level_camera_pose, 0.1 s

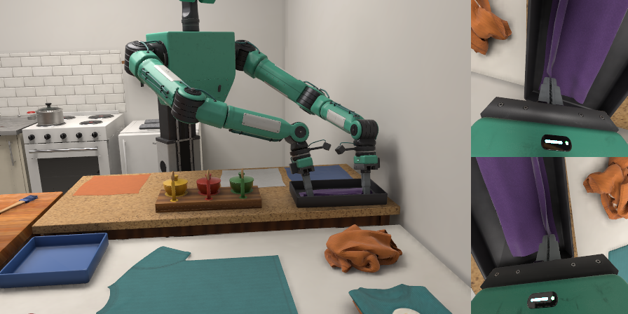R 237 468 1309, 19 95 -25, 3 -26 -96, 2. L 430 469 1317, 0 97 -25, -2 25 97, 2. Base. Camera 503, -1 25 97, 100 3 0
R559617577519595475503474404002 L607617579500597475498525597002 B500500500

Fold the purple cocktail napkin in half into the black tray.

R559618578519596481503480402001 L607618580500598481498519598000
